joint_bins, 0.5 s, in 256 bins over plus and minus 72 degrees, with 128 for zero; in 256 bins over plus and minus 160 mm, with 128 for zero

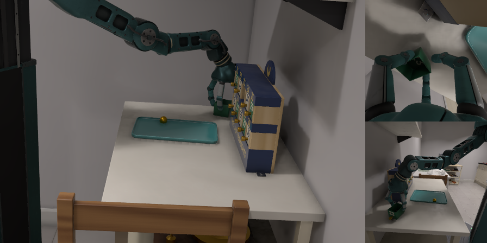R joints -64 55 36 -17 -54 -153, 383 551 43, 0 0 -100, -74 -67 0, 49, tips 0 -37 153, 19 11 148, -34 20 152. Torso joints 687. Base. Camera 1025 -971 583, -43 83 -35, 87 48 7

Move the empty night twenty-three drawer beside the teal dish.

128 127 135 129 122 126 59 128 125 130 132 131 130 124 131 130 128 128 128 128
